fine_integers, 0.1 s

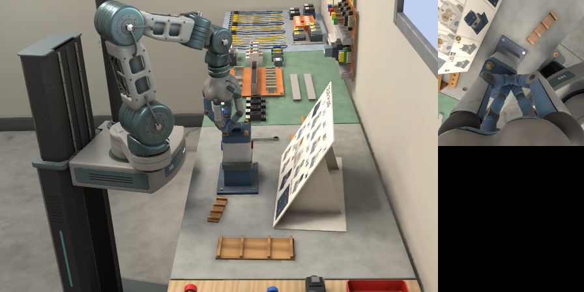R 321 71 1004, 4 7 -100, -100 3 -4, 6, tips 0 -12 158, 12 0 158, 0 12 158, -13 0 158. Base. Camera 767 -1436 1713, -27 86 -44, 96 27 -5
32057,7081,100402,-21324,21993,401,556,0,-1214,15772,1249,0,15784,0,1242,15782,-1263,0,15802,0,0,0

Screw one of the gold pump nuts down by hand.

32063,7015,99783,-25672,16541,104,335,0,-1060,15670,1140,0,15727,0,1129,15723,-1143,0,15694,-1,0,2
